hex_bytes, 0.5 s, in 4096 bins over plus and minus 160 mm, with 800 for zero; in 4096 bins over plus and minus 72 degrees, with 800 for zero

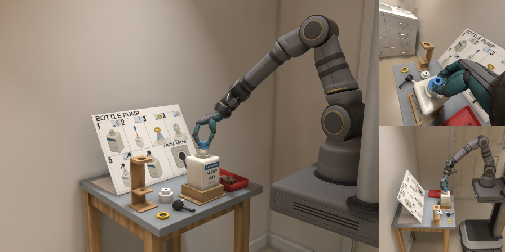R 47 277 1090, -10 91 -40, -97 0 23, 13, tips 13 26 104, 19 54 106, 4 51 104. Base. Camera 1263, 0 20 98, 100 0 0

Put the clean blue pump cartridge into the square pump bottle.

80F8037EE800800800C347E075282B8108B182A80082F801800800800
